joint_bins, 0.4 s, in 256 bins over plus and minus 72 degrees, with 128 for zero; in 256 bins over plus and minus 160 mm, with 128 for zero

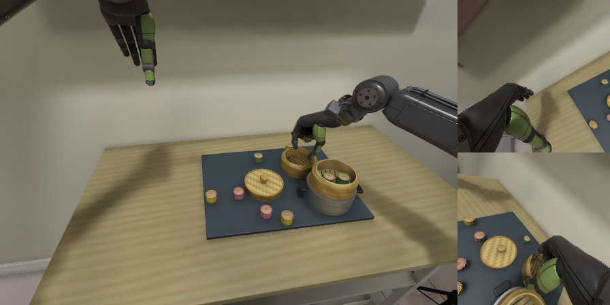R joints 92 71 -84 93 94 -60 6, 531 -357 147, -3 11 -99, 95 30 0, 24, tips 15 19 124, 15 74 125, 6 43 74, -10 41 66, -22 39 59. L joints 119 7 -79 60 -102 95 -128, 566 5 387, 0 0 -100, -100 0 0, 96, tips 15 12 123, 21 -106 124, 4 -106 125, -13 -107 122, -28 -104 102. Torso joints 335. Base. Camera 107 -26 517, 77 -21 -61, -26 -96 0

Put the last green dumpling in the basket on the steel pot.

122 103 128 103 125 132 101 64 128 128 128 128 128 128 128 128 128 128 128 128 128 128 128 128 128 128 128 128 128 128 255 128 128 128 128 128 128 128 128 128 128 128 128 128 128 128 128 128 128 128
